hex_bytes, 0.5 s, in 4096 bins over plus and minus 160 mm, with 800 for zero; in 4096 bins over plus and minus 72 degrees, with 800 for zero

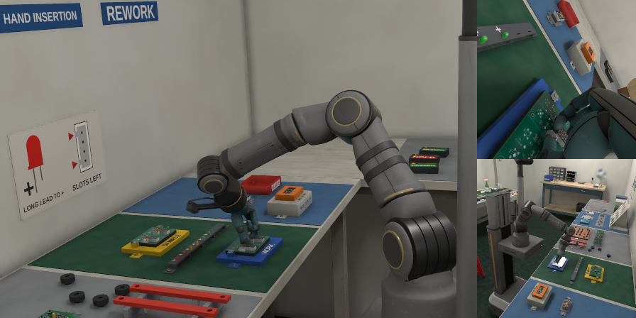R -6 504 1326, 20 98 -7, 41 -2 91, 7, tips 15 25 91, 15 51 91, 6 38 55. Camera 527, -2 23 97, 100 7 0

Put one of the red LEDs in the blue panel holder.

99965C71F76282350FF098098247F28008008008007F684E
